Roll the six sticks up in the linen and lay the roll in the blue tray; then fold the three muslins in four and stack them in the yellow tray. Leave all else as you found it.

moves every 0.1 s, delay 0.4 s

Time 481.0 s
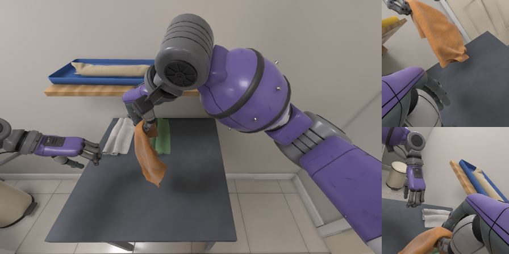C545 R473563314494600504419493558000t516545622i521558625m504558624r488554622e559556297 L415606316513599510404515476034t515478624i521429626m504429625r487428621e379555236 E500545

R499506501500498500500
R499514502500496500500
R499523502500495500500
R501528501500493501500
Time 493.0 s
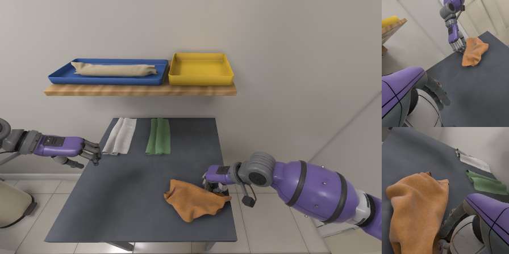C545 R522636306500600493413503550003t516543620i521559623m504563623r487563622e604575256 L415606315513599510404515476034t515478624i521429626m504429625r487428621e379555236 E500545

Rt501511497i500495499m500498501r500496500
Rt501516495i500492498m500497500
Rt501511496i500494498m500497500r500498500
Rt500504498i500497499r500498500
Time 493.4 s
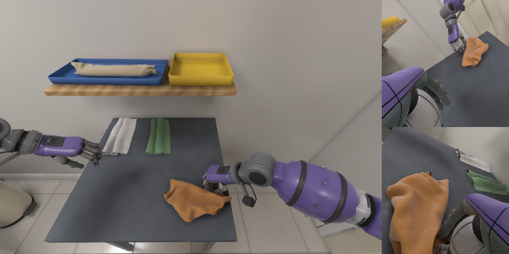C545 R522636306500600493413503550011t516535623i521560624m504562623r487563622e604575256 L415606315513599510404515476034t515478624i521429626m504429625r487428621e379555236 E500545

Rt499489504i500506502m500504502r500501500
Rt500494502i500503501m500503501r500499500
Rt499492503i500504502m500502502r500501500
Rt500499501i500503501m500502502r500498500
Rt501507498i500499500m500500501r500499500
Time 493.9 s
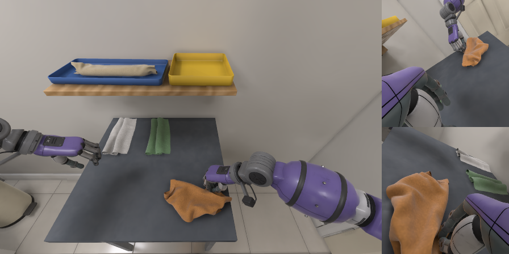C545 R522636306500600493413504550000t516546620i521556623m504558623r488558622e604575256 L415606315513599510404515476034t515478624i521429626m504429625r487428621e379555236 E500545

Rt502516495i500494498m500498500r500498500
Rt502516494i500493497m500497499
Ri500494498
Rt501509496i499493498r500499500
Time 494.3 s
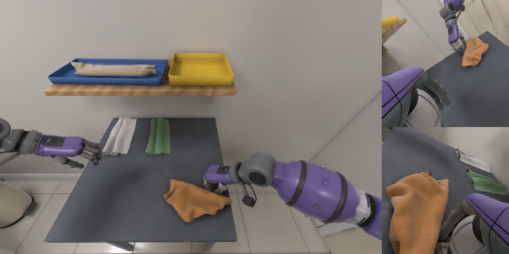C545 R522635306500600493413503550006t515537623i521557624m505559624r487558622e604575256 L415606315513599510404515476034t515478624i521429626m504429625r487428621e379555236 E500545

Rt499490504i500500502m499500502r500501500
Rt500495502i500502501m500503502r500499500
Rt501505499i500497499m500500501r500498500
Rt500498500i500501500m500502501r500499500
Rt500503499i500497499m500500501r500497500
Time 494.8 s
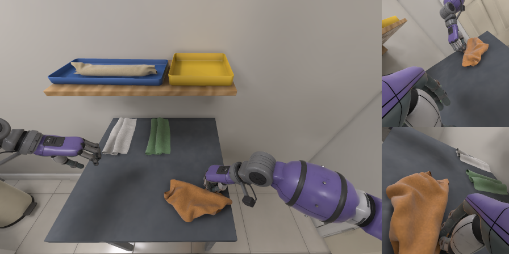C545 R522636306500600493413504550000t516547621i521556624m505556623r488556622e604575256 L415606315513599510404515476034t515478624i521429626m504429625r487428621e379555236 E500545

Rt500493502i500501501m500501502r500502500
Rt500500501i500499501m500498501r500494500
Rt500500501i500498501m500498501
Rt500503501i500497501m500497501
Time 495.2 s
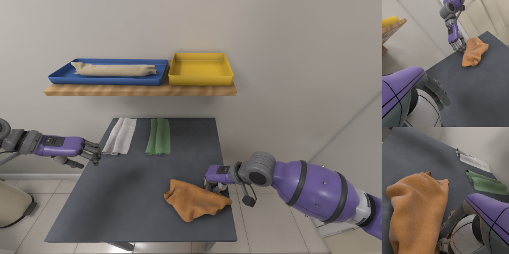C545 R522635306500600493413503550000t515543623i521555624m504556624r487555622e604575256 L415606315513599510404515476034t515478624i521429626m504429625r487428621e379555236 E500545

Rt500503501i500496501m500497501r500497499
Rt500505500i500495499m500496500
Rt500506499i500494498m500495500
Rt500506498m500499499
Rt501514495i499491497m500498498
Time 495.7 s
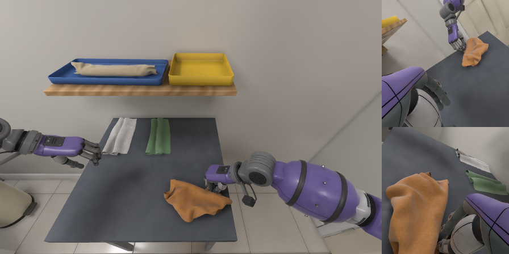C545 R522635306500600493413503550000t515541624i521553625m504553625r487549622e604575257 L415606315513599510404515476034t515478624i521429626m504429625r487428621e379555236 E500545

Rt502522491i498487495m500496497
Rt503524490i498486494m500495497
hold
Rt504522491
Rm501495498
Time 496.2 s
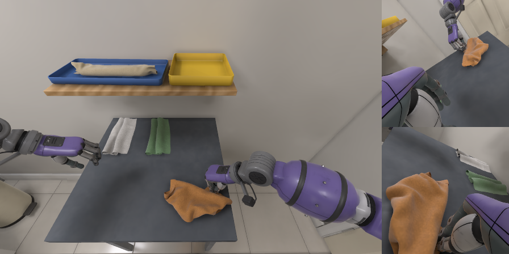C545 R522635306500600493413504550000t514543625i521550626m504549625r487547621e604575257 L415606315513599510404515476034t515478624i521429626m504429625r487428621e379555236 E500545

hold
R500500501
R499497502
R497492504
R495486506
R493482507501499501500
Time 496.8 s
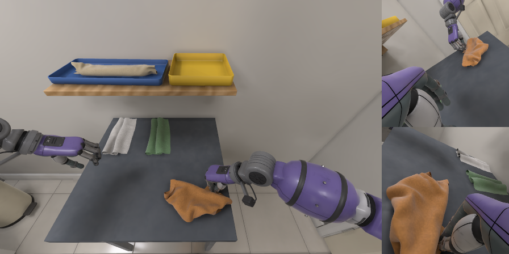C545 R522635306500600493413504550000t513543625i517551626m504549625r487547621e604575257 L415606315513599510404515476034t515478624i521429626m504429625r487428621e379555236 E500545

R491480508502498502500
R488478509504497503500t502504498i504497499m500501500r500504500
R486476510504496504500
R486476510505496504500t502506498i502495499m500499500
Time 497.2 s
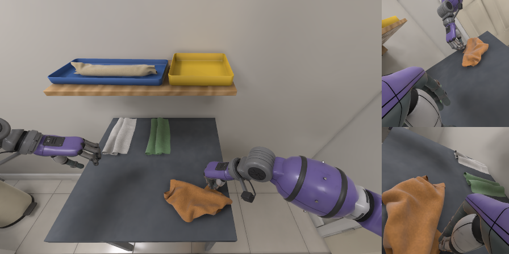C545 R521631307500600493413504550000t513543625i517551626m504549625r487547621e603574258 L415606315513599510404515476034t515478624i521429626m504429625r487428621e379555236 E500545

R486476511505496504500t502516494i499490496m500496498
R488480509504496504500t502516494i499490496
R491484507503497503500t502512496i499492497m500497499
R495491504502499502500t502512496m500497499
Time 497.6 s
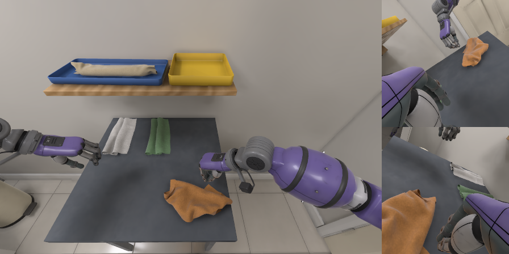C545 R515622312496600498411497546000t514543624i521552626m504550625r487551621e602573261 L415606315513599510404515476034t515478624i521429626m504429625r487428621e379555236 E500545

R498496502i499492497
Rt502509497i500493498m500498499
R500500500t502507497i500494498
Rt502506498i500495498m501499499
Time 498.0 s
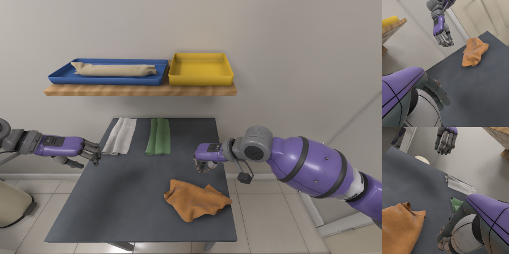C545 R511614315491600503409490541000t514544624i521552626m504550625r487551621e600572265 L415606315513599510404515476034t515478624i521429626m504429625r487428621e379555236 E500545

Ri499495498
Rt502511496i499493497m501498499
Rt502514494i499491496m500497498
Rt502515494i499490496m500496498
Rt502516494i498489496
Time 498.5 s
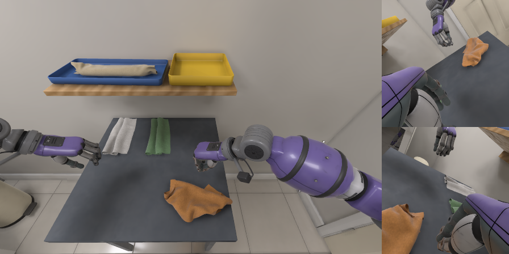C545 R510614315491599504409490541000t514543624i522551626m504550625r487551621e600572265 L415606315513599510404515476034t515478624i521429626m504429625r487428621e379555236 E500545

Rt503517493
Rt502514494i499490496
Rt502511496i500491497m500497499
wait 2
Rt502506498i499495498m501498499
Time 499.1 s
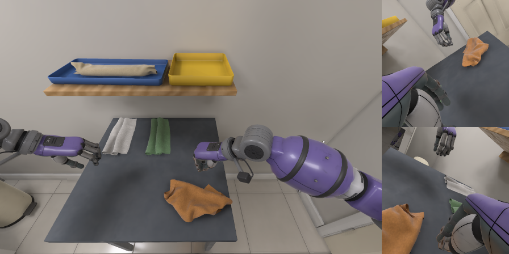C545 R510614315491599504409490541000t514545624i521552626m504550625r487551621e600572265 L415606315513599510404515476034t515478624i521429626m504429625r487428621e379555236 E500545

hold
hold
Rm500499499
hold
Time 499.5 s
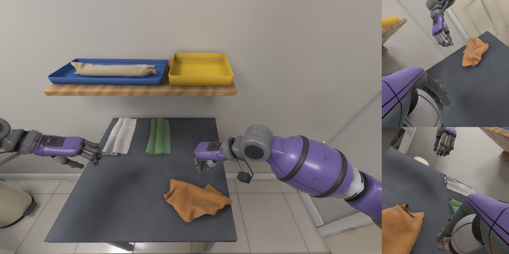C545 R511614315491599504409490541000t514544624i522551626m504550625r487551621e600572265 L415606315513599510404515476034t515478624i521429626m504429625r487428621e379555236 E500545

hold
Rt502509497i499496498m500498499
hold
Rt502511496i499495498
Ri500495498
hold
Rt503512496
Rt502508498i499497499m500499500
Rt502506498i499498499
Rt502507498
Rt502509497i500496498
Rm500498499
Rt502508497m500499499
Rt502505499i500499500
hold
Rt502508498i499498499
Rt502509497i499495498
Rt502509496m500498499
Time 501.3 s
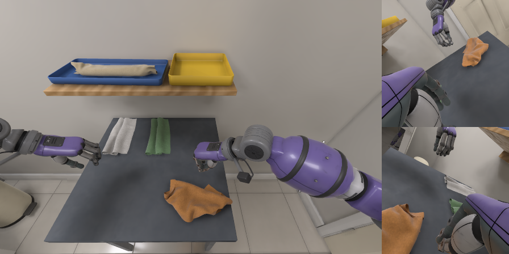C545 R510614315491599504409490541000t513542624i521549625m504550625r487551621e600572265 L415606315513599510404515476034t515478624i521429626m504429625r487428621e379555236 E500545

Rt502511496i499492497m501497499
Rt502513495i499491496
Rt503514495m501496498
Rm500496498
Rt503515494i498490496
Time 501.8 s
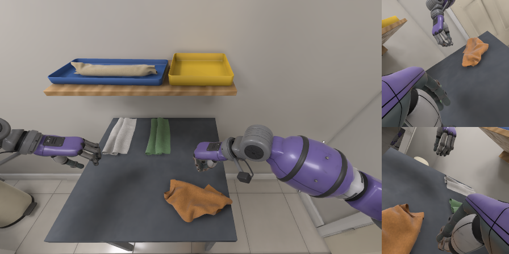C545 R511614315491599504409490541000t514544624i521551626m504550625r487551621e600572265 L415606315513599510404515476034t515478624i521429626m504429625r487428621e379555236 E500545

hold
Rt503513495i499490496
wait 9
R502503498500501500500
R504506497500502500500
R507509495500504499500t502507497i499494498m500499499r500501500
R508511494500506499500t502501499i499498499m500501499r500502500
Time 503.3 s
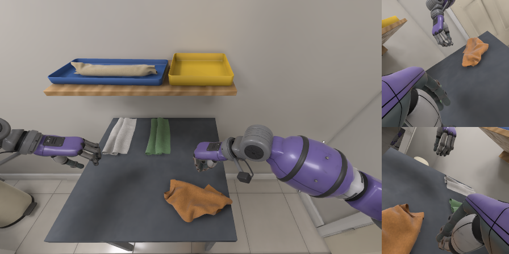C545 R511614315491599504409490541000t514545624i522551626m504550625r487551621e600572265 L415606315513599510404515476034t515478624i521429626m504429625r487428621e379555236 E500545

R509513493499506499500t501490500i500506499m500508500r500508500
R509513493499506499500t501495501i499502500m500503501r500502500
R509513494500507498500t501492501i500507500m500507501r500506500
R509513493500507498500i500503500m500503500r500502500
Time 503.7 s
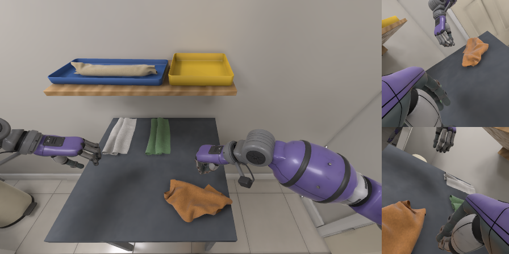C545 R513616314492600504411491545000t514545624i522552626m504551625r487552621e601572263 L415606315513599510404515476034t515478624i521429626m504429625r487428621e379555236 E500545

R510513493500506498500t500492500i500508500m500508500r500508500
R510513493499506499500t500498500i500502500m500501500r500501500
R509513493499506499500t500495500i500506500m500505500r500505500
R509513494500506499500t500493500i500507500m500507500r500507500
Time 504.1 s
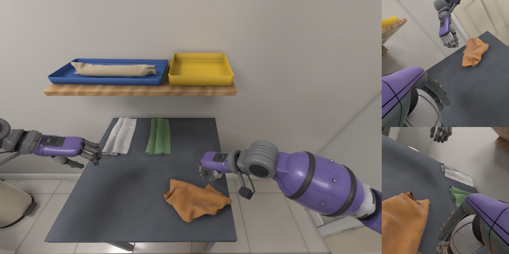C545 R516622311494600504416493553005t515537625i521557625m504557626r487558621e603574258 L415606315513599510404515476034t515478624i521429626m504429625r487428621e379555236 E500545

R507511495500505499500
R506511495500504499500
R503511495
R501511496
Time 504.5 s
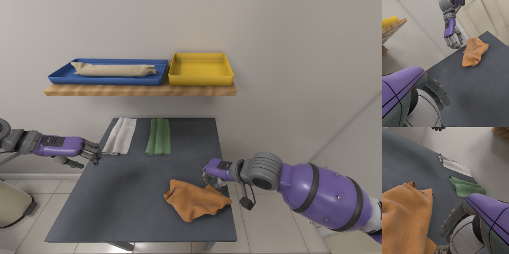C545 R520627308496600504421495561017t515531625i521563625m504563625r487563621e605575253 L415606315513599510404515476034t515478624i521429626m504429625r487428621e379555236 E500545

R500511497
R500510498
R500508497
R500506497
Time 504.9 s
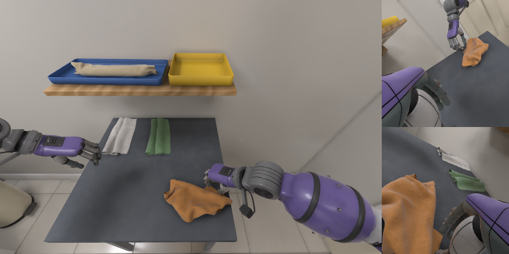C545 R522632306497600504423495564028t515526624i521568626m504568626r487569621e606577250 L415606315513599510404515476034t515478624i521429626m504429625r487428621e379555236 E500545

hold
Rt502499500
hold
Rt503498501
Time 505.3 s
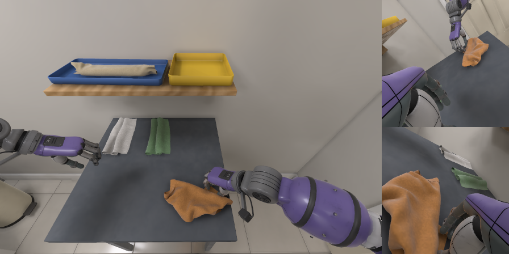C545 R522635305497600504423495564027t514526624i521568626m504568626r487569621e605578248 L415606315513599510404515476034t515478624i521429626m504429625r487428621e379555236 E500545

Rt502500501i500498500m500498500r500498500
R499504500t502504500i500496499m500498499r500494500
Rt502511497i500492498m500496498r500493500
R498504501t503518495i499490497m500494498
Rt502513496i499494498m500496499
R498502501t501509498i500495499m500496500r500498500
R499501501t501505499i500496500m500497500r500498500
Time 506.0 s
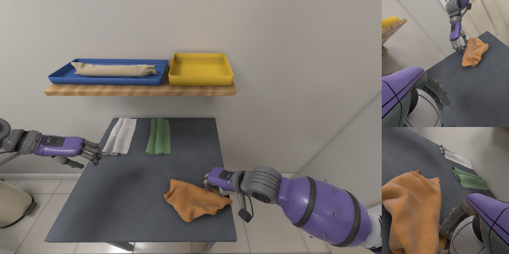C545 R522635305498600504423496564023t514528624i521565625m504567625r487565621e605578248 L415606315513599510404515476034t515478624i521429626m504429625r487428621e379555236 E500545

R499501501t501505499i500496500m500497500r500497500
R499501501t501505498i500495499m500497499r500497500
R499501501t501506498m500497499r500497500
R499501501i500495499m500497500r500497500
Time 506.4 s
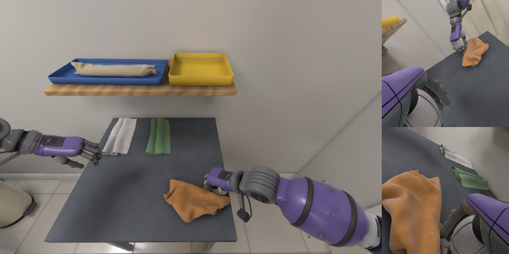C545 R522636305497600504423495564000t516544620i521557623m504561624r487561621e604579248 L415606315513599510404515476034t515478624i521429626m504429625r487428621e379555236 E500545

R498501501t501506498
R498501501t501507498i500495499m500498500r500498500
R499501501i499494498m500498500r500498500
R499502501t501508497m500498500r500498500
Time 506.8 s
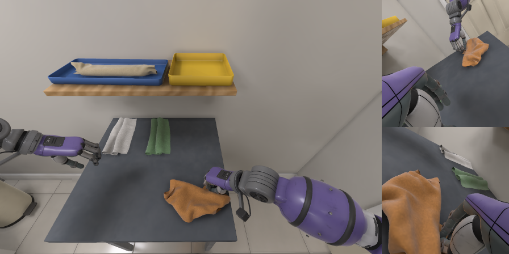C545 R521636306497600504423495564000t516545620i521555623m504557623r487557621e604579249 L415606315513599510404515476034t515478624i521429626m504429625r487428621e379555236 E500545

R499502501t501509497i499493498m500498500r500498500
R499502501
Ri500493498m501498500r500499500
Rt502510496i500492497r500498500
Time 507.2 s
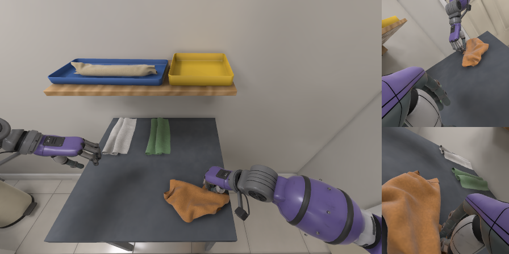C545 R521636306497600504423495564000t516545621i521554624m504554623r487554621e603579249 L415606315513599510404515476034t515478624i521429626m504429625r487428621e379555236 E500545

R500502500m500498499
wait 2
R499499501
R498494503
R496488505e499496509
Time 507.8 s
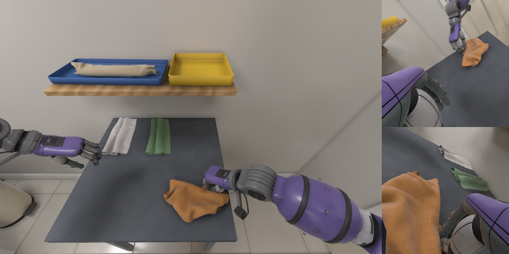C545 R520636307497600504423495564000t515545621i521553624m504552623r487551621e603580250 L415606315513599510404515476034t515478624i521429626m504429625r487428621e379555236 E500545

R494483506t502510496i499491497
R492479507500498501500
R490476509500496502500t500496503i500498501m500499502r500496500
R489474510501494502500i501497500r501500500
R487472511501493502500t500498502i501496500m500498501r500501500
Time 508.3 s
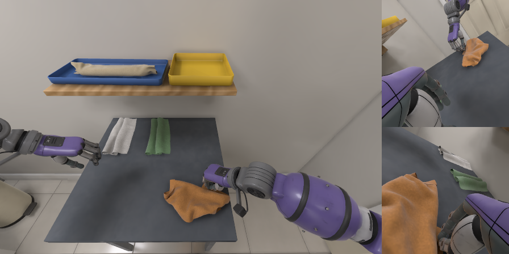C545 R519633308497600504423495564000t515546621i521554624m504552623r487551621e603579251 L415606315513599510404515476034t515478624i521429626m504429625r487428621e379555236 E500545

R487472509501493503500t500502500i500496499m500499500
R488470507502493504500t501511496i499492497m500497499
R490468501503493506500t502519492i498487495m501495497
R492467495504493508500
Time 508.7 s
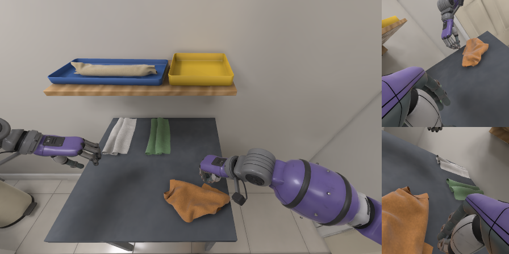C545 R515623311495600504420493560000t515542623i521554626m504552625r487549621e602577257 L415606315513599510404515476034t515478624i521429626m504429625r487428621e379555236 E500545

R494466491504493509500
R495465489504493509500
R495465489504493509500
R495463489504493509500
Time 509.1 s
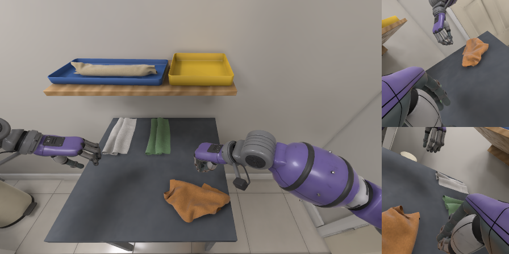C545 R510611314489599507415487551000t514544623i521552626m504550625r487551622e601573262 L415606315513599510404515476034t515478624i521429626m504429625r487428621e379555236 E500545

R495462490504493510500
R496461492504493511500
R498461494503494511500
R499460495503494511500e509485499
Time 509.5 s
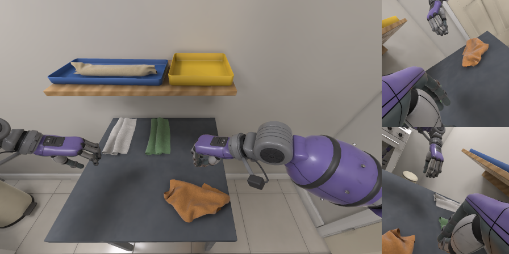C545 R507596310476596511413473541000t514545623i520552626m505550624r487551622e605569261 L415606315513599510404515476034t515478624i521429626m504429625r487428621e379555236 E500545

R499459495503494511500
R499458494503495511500
R498459494503495511500
R499460495503494511500
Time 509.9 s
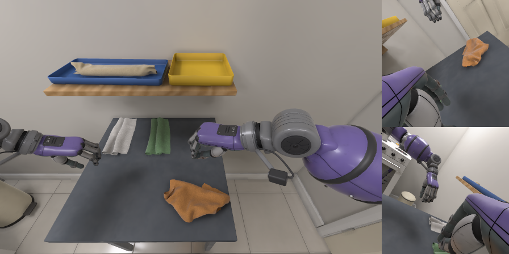C545 R505582307462592513414460532000t514545623i520552626m505550624r487551622e609564260 L415606315513599510404515476034t515478624i521429626m504429625r487428621e379555236 E500545

R499468496502495509500
R499476497502497507500
R499488499
R500497500500499501500
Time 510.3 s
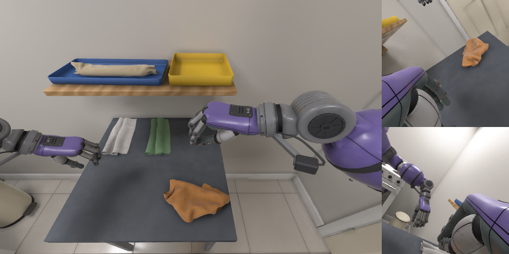C545 R504562304446583514420444522000t514545623i520552626m505550624r487551622e611559260 L415606315513599510404515476034t515478624i521429626m504429625r487428621e379555236 E500545

R500500500
hold
hold
hold
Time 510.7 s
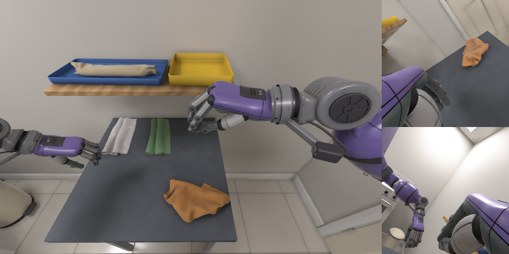C545 R503551303437577514425436516000t514545623i520552626m505550624r487551622e611558261 L415606315513599510404515476034t515478624i521429626m504429625r487428621e379555236 E500545

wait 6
R503510501500500498500 L509503498500501500500
R507521503499500495500m500496498 L520506497499502500500
R513533504498500492500t503510496i501492497m500499499r500502500 L533511495499503500500
R516541505498499491500t502502499i501498499m500502500r500503500 L540512495499504500500e506512506
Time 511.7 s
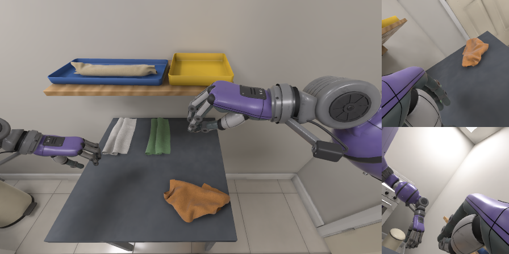C545 R503551303437577513425436516000t514545623i520552626m505550624r487551622e611559261 L415606315513599510404515476034t515478624i521429626m504429625r487428621e379555236 E500545

R517546505498499490500t501490501i501509500m500508500r500508500 L544514494498505500500e508514509
R517546505498499489500t500494501i500503499m499504501r500503500 L545514494498505500500
R517546505498500489500t500490501i500507500m499507501r500506500 L545514493498505499500
R518548506498500489500t500496501i500502500m500503501r500503500 L546514493498505499500
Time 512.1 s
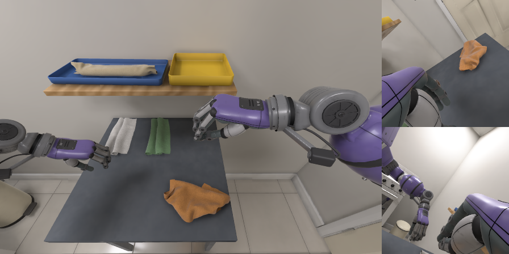C545 R507562304444582512420442517000t514544623i521552626m505551624r487552621e612559259 L425609314513599508403515479034t515478624i521429626m504429625r487428621e380558236 E500545

R518547506498499489500t500492500i500507500m500508500r500508500 L546514493498505500500
R517547505498499488500t500498500i500502500m500502500r500502500e499503499 L544513494499504500500
R517546505498499488500t500494500i500506500m500506500r500506500e499503500 L536511495499503500500
R517546505499499489500t500498500i500502500m500502500r500501500e497505500 L525508496499503500500
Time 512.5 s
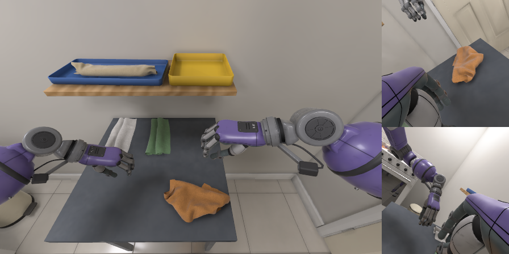C545 R515582306456589509412455518008t515536624i521559625m504558625r487559621e613561254 L444615311514599504402514485034t515478624i521429626m504429625r487428621e384565241 E500545

R517546505498499489500t500493500i500507500m500507500r500507500 L514504497
R516545505498500489500t500493500i500507500m500507500r500507500
R513538505499500491500
R510527503499500494500
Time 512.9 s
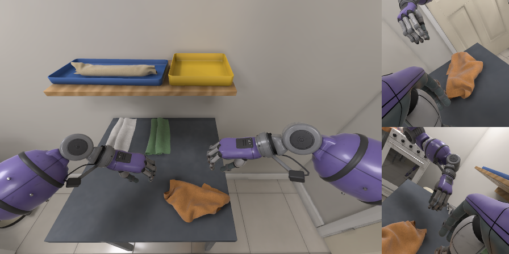C545 R523602308471596505406471518019t515530624i521564625m504564625r487565621e613563253 L461621308514599501401514490034t515478624i521429626m504429625r487428621e391573246 E500545

R506513502500500496500
hold
R499500500500500500500
hold
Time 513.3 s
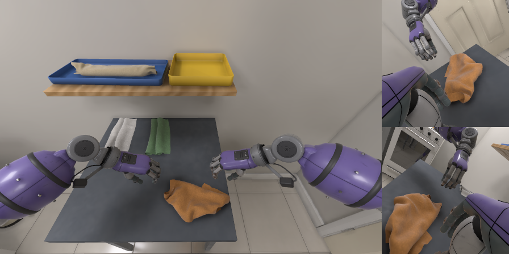C545 R529618310483599503403483517032t515523624i521571625m504571625r487572622e610567254 L463621308514599501401514492034t515478624i521429626m504429625r487428621e393575247 E500545

R500500500
hold
hold
hold
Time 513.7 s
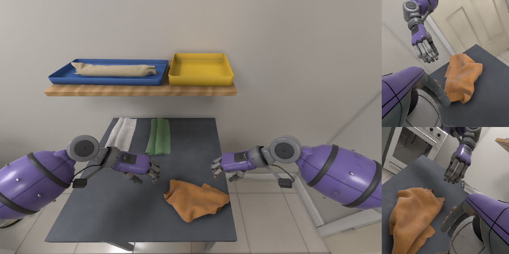C545 R530621310486599502403486517034t514523624i521572625m504572625r487572622e610568254 L463621308514599501401514492034t515478624i521429626m504429625r487428621e393575247 E500545

R500499500
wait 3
L507501498500501500500
L515503497500502500500
L524504494500503500500
L528504493500504500500
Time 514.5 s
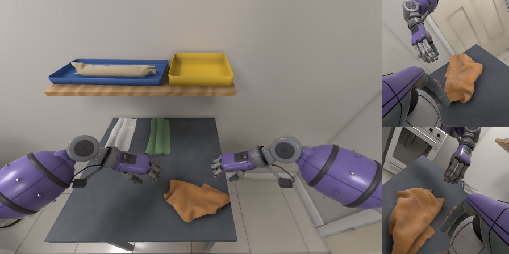C545 R530621310486599502403486517034t514523624i521572625m504572625r487572622e610568254 L463621308514599501401514492034t515478624i521429626m504429625r487428621e393575247 E500545

L529506492500505500500
L527508494500504500500
L518511496500503500500
L509515497
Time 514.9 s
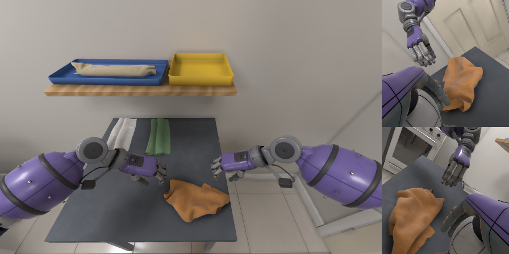C545 R530621310486599502403486517034t514523624i521572625m504572625r487572622e610568254 L470622306514599501401514495034t515478624i521429626m504429625r487428621e395577248 E500545

L503518499
L501518500
L501514500
L501510500
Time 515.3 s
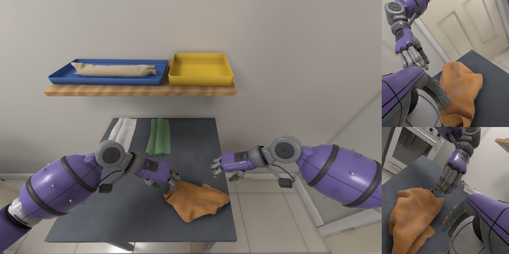C545 R530621310486599502403486517034t514523624i521572625m504572625r487572622e610568254 L479626304514599500401514500034t515478624i521429626m504429625r487428621e401582251 E500545

L500506500
hold
hold
hold
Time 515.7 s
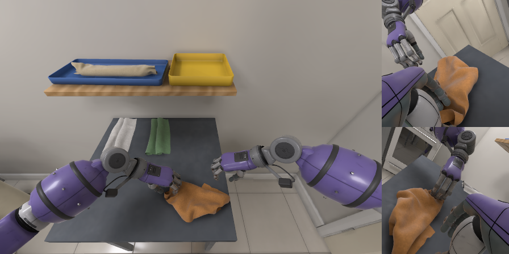C545 R530621310486599502403486517034t514523624i521572625m504572625r487572622e610568254 L480633304514599500401514500034t515478624i521429626m504429625r487428621e403584251 E500545

Lt500498500i500503500m500501500r500505500
Lt500493499i500505499m500502499r500507500
Lt500496500i500503500m500504500r500503500
L501500500t500495499i500504499m500502500r500504500
Lt501489497i500507498m500504499r500504500
Lt501484495i500510497m500505498
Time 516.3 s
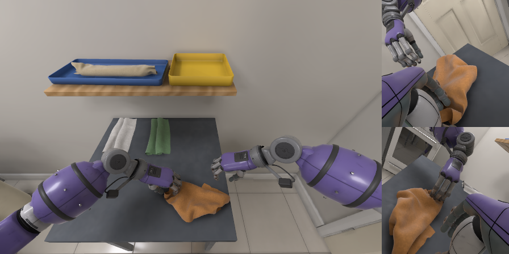C545 R530621310486599502403486517034t514523624i521572625m504572625r487572622e610568254 L480634304514599500401514500033t515477624i521430626m504429625r487429621e403585250 E500545

Lr500503500
Lt501491498i499506499m500504500r500502500
Lm500503500r500502500
L501500500t500496500i500504500m500503500r500503500
